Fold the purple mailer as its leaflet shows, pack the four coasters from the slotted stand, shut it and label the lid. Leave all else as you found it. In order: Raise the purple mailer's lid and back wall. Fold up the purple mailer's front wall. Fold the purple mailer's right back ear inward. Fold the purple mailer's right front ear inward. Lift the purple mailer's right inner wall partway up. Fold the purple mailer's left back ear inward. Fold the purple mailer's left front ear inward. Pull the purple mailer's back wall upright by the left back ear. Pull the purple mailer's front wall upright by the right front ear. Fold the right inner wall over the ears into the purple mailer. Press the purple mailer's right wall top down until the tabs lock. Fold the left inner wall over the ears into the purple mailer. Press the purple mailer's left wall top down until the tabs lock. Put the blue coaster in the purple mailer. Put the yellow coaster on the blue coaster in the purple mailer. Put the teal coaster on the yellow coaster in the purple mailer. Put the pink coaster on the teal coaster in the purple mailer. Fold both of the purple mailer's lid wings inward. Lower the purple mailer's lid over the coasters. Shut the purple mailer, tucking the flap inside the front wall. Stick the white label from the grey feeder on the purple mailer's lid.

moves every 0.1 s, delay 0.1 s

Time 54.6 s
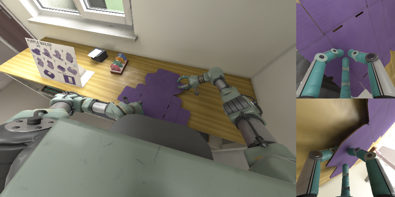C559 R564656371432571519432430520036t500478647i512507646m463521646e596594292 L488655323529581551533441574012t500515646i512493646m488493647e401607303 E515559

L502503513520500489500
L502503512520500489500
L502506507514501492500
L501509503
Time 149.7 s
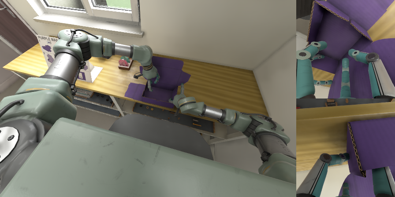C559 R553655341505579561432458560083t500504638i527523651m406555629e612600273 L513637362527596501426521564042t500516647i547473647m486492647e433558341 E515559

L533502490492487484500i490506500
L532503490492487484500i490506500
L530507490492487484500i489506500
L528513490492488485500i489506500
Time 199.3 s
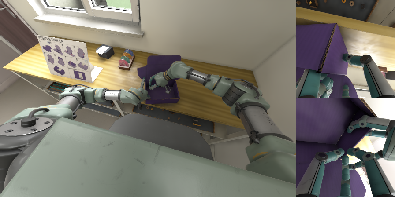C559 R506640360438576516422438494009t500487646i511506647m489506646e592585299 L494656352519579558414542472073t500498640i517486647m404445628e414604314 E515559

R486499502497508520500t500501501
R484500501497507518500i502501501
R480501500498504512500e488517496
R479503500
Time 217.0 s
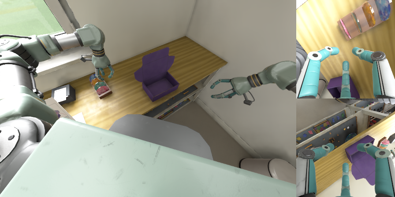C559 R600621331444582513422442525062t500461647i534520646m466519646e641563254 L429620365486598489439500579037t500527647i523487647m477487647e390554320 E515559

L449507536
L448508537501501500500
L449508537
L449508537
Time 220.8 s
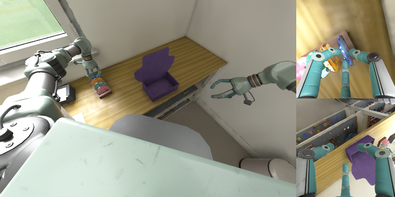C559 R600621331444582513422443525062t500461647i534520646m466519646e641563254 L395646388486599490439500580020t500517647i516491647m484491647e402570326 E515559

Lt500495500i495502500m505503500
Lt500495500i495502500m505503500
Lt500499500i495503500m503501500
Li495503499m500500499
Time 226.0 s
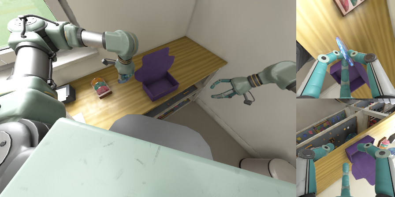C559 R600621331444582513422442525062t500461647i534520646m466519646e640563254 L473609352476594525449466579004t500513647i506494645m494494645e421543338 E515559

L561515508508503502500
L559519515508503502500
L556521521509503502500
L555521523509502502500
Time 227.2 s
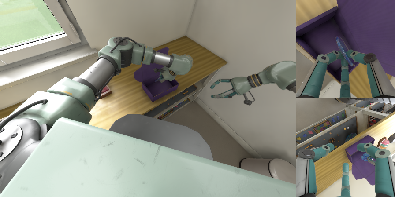C559 R600622331444582513422442525062t500461647i534520646m466519646e639563254 L525634372472585545456447573004t500513647i506494645m494494645e473567338 E515559

L488538514
L492525509
L495514505
L496510502
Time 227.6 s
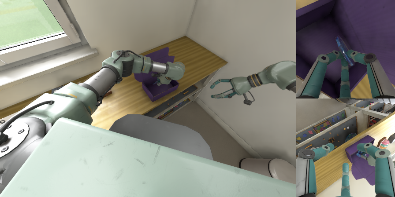C559 R600621331444582513422442525062t500461647i534520646m466519646e640563253 L523647376472585545456447573004t500513647i506494645m494494645e473575336 E515559

L497506501
hold
hold
Li490508494
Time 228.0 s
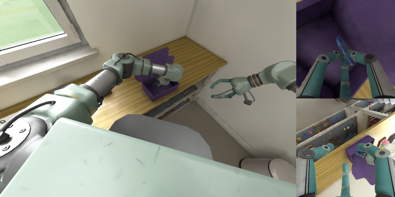C559 R600621331444582513422442525062t500461647i534520646m466519646e640563254 L522649377473585546457447573003t500513647i506494645m494494645e472576336 E515559

L499500499t500496497i497504497m502504497
L499500498499500499500t500514500i516493502m484493502
L500502496498500499500t500526500i526487502m474487502
L501504494497500498500t500530500i531484502m470484502
L503507492497500498500t500521500i522488501m478488501
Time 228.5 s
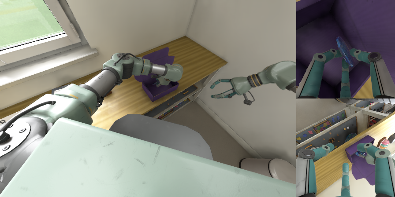C559 R600622331444582513422442525062t500461647i534520646m466519646e640563254 L522650376473585544456448573041t500531647i523486647m477486646e472576336 E515559

L504510491496500497500i512493500
L504512491495500497500
L503513492495500497500
L502515493495500497500
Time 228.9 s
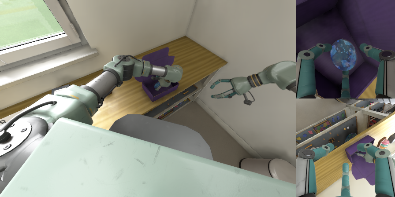C559 R600621331444582513422442525062t500461647i534520646m466519646e640563254 L524654374476588540455453576076t500546647i540477647m460477647e473579335 E515559

L501515495496500497500
L500513496496500497500
L499509498
L499505499
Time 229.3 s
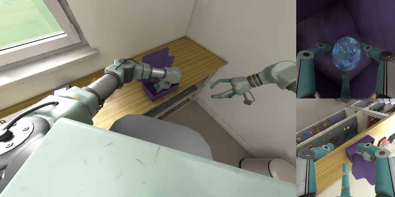C559 R600621331444582513422442525062t500461647i534520646m466519646e640563254 L525659372479591535453459578076t500547647i540477647m460477647e473582334 E515559

L498502500
Li500499500
L497501501m500498500
hold
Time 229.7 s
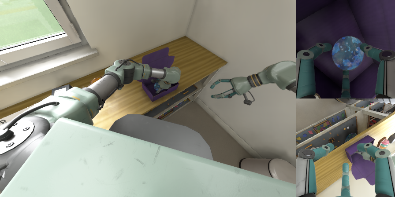C559 R600621332444582513422442525062t500461647i534520646m466519646e640563254 L525660372479592535453460579076t500547647i540478647m460478647e473582334 E515559

L496500501i500498500
L496500501m499498500
hold
L497499501i501498500m500498500
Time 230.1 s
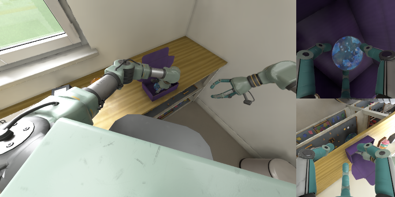C559 R600622332444582513422442525062t500461647i534520646m466519646e640563254 L525660373479592534453460579076t500547647i540477646m460477646e472582334 E515559

L497499501
L497497501
L498487500
L499475498
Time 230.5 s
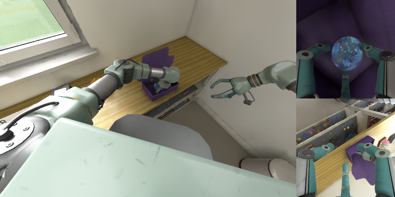C559 R600621331444582513422442525062t500461647i534520646m466519646e640563254 L524659373479592534453460579077t500547647i540476646m460476646e472582334 E515559

L500464497i500501500
L500462495m500501500
L500461495
L501464496
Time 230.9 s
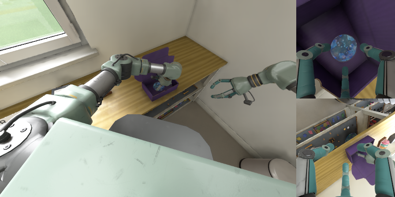C559 R600621331444582513422442525062t500461647i534520646m466519646e640563254 L525648372479591535453459578078t500547647i541476646m460476646e470574337 E515559

L500474497m500501500
hold
hold
hold
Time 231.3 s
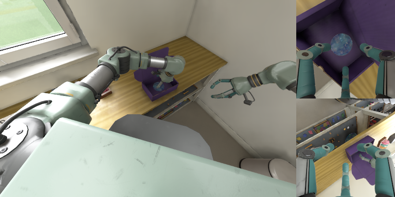C559 R600621331444582513422442525062t500461647i534520646m466519646e640563254 L525641372479591535453459578077t500547647i541476646m459476646e469570338 E515559

hold
hold
hold
L497498499
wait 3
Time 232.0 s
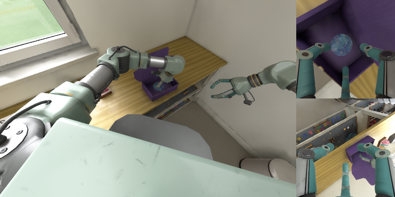C559 R600621331444582513422442525062t500461647i534520646m466519646e640563254 L525641372479591535453459578077t500547647i541476646m459477646e469570338 E515559

L499499499
hold
L496498497t500496500i496502500m504502500
L479493488499500500500t500488500i490506500m510506500
L459487478497499499500t500488500i490506500m510506500
L444483470495498499500t500487499i490506500m510506500
L438481468494498498500t500494499i490506500m510506500
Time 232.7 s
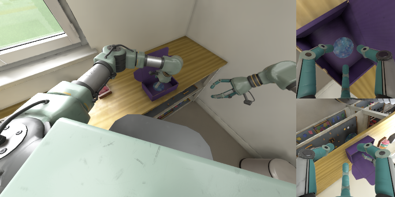C559 R600622331444582513422442525062t500461647i534520646m466519646e639563254 L516638367479592533453461579056t500535647i532482646m468482647e457567341 E515559

L438481467493497499500t500494500i496502500m504502500
L438480468492497499500t500496500i496502500m504502500
L438479471491497499500t500498500i497502499m503502499
L437479476491497499500t500495498i492505497m508505497
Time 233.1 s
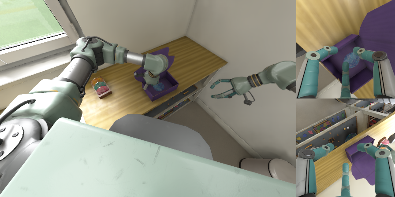C559 R600621331444582513422442525062t500461647i534520646m466519646e640563254 L496632356481595525449468580041t500528646i525485646m475486647e436560341 E515559

L434480486491497499500t500499500i499501500m502501500
L432482496491497498500t500495499i496502499m504502499e433491479
L432487508492497498500t500500501i500500501m499500501e436497475
L433492517492497498500t500502501i502499501m498499501e443502473
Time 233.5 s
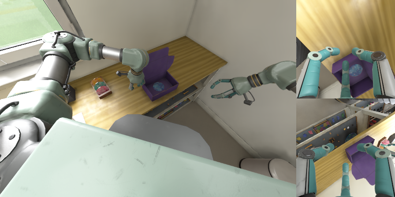C559 R600621331444582513422442525062t500461647i534520646m466519646e640563254 L474626352482597515446478581031t500524646i521488645m480488645e412556334 E515559

L434497523492497499500t500503501
L434499526492497499500
L434500527493498499500
L435499527493498499500
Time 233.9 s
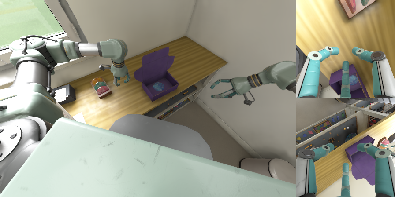C559 R600622331444582513422442525062t500461647i534520646m466519646e640563254 L451625359483599504443487581036t500526647i523487646m478487646e397557325 E515559

L435500527493498499500
L435500527493497499500
L435500527493497499500
L435500527493498499500
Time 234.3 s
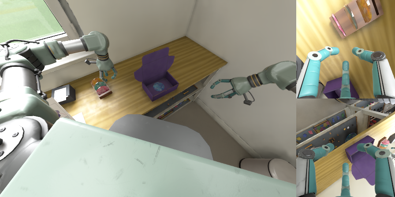C559 R600621331444582513422442525062t500461647i534520646m466519646e641563254 L429625369485599495440495580036t500526647i523487646m477487646e390557320 E515559

L435500526495499499500
L439499524
L457499516
L478499508
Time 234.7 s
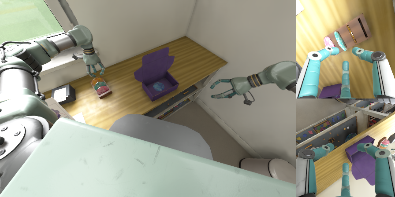C559 R600622331444582513422443525062t500461647i534520646m466519646e641563254 L407626378487599489439501579036t500527647i523487646m477487646e389558319 E515559

hold
hold
hold
hold
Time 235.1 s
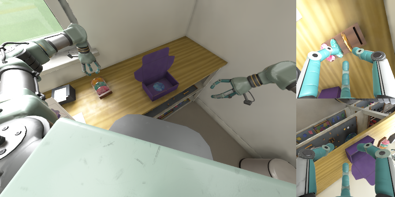C559 R600621331444582513422443525062t500461647i534520646m466519646e641563254 L404626379487598489439500579036t500527647i523487646m477487646e390558319 E515559

hold
L501498499
L502498499
hold
hold
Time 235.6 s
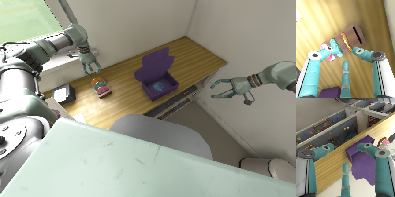C559 R600621331444582513422443525062t500461647i534520646m466519646e641563254 L404626379486598489439500579036t500527647i523487646m477487646e390558319 E515559

hold
L499515498
L498530497
L497539496
L497536497
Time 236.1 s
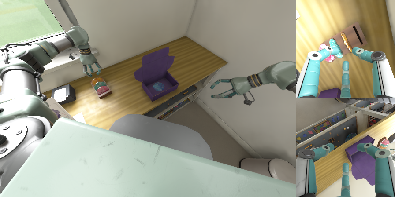C559 R600621331444582513422442525062t500461647i534520646m466519646e640563254 L404632379486598489439500579036t500527647i523487646m477487646e390562319 E515559

L497533497
L498530497
L499520497
L499509498
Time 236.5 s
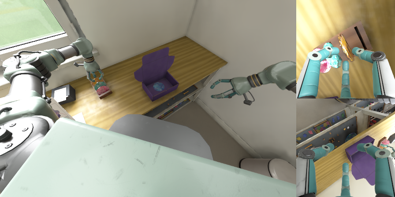C559 R600621331444582513422443525062t500461647i534520646m466519646e641563254 L403644378486598489439500579036t500527647i523487646m477487646e392567319 E515559

hold
hold
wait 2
Lt500496500i497502500m503502500
Lt500495500i496502500m504502500
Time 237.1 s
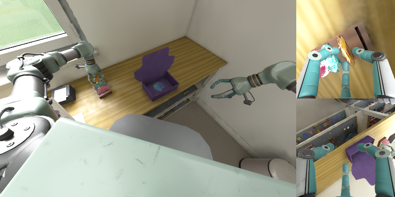C559 R600621331444582513422443525062t500461647i534520646m466519646e641563254 L403646378486598489439500579036t500526647i523487646m477487646e392568319 E515559

Lt500495500m504502500
Lt500495500i496502500m504502500
Lt500495500i496502500m504502500
Lt500495500i496502500m504502500
